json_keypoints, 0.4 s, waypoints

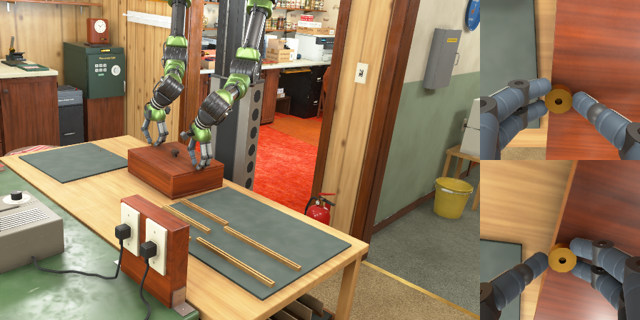R 513 47 111, 1 0 -100, -11 99 0, 19, tips 0 -19 144, 12 18 146, -12 17 147. L 583 326 112, 0 0 -100, -25 -97 0, 20, tips 0 20 145, 12 -17 146, -12 -18 146. Base. Camera 1782 1246 675, -80 -50 -34, -55 83 9
{"right": {"points": [512.1, 47.4, 230.6, 515.1, 28.1, 110.6, 510.9, 66.8, 110.6], "thumb": [0.0, -18.8, 144.5], "index": [11.5, 17.5, 145.8], "middle": [-11.5, 17.0, 146.7]}, "left": {"points": [582.8, 326.9, 231.5, 578.4, 307.2, 111.6, 588.2, 345.7, 111.5], "thumb": [0.0, 19.6, 145.2], "index": [11.5, -16.6, 146.2], "middle": [-11.5, -18.0, 146.3]}, "base": [0.0, 0.0, 0.000]}

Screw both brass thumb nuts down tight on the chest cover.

{"right": {"points": [514.6, 47.9, 233.3, 529.8, 36.0, 113.2, 498.6, 60.4, 113.4], "thumb": [0.0, -18.3, 144.5], "index": [11.5, 18.0, 145.6], "middle": [-11.5, 17.6, 146.4]}, "left": {"points": [584.5, 326.9, 233.7, 595.5, 308.2, 113.7, 573.0, 345.0, 113.7], "thumb": [0.0, 20.2, 145.1], "index": [11.5, -20.3, 146.2], "middle": [-11.5, -20.1, 146.3]}, "base": [0.1, 0.2, 0.000]}
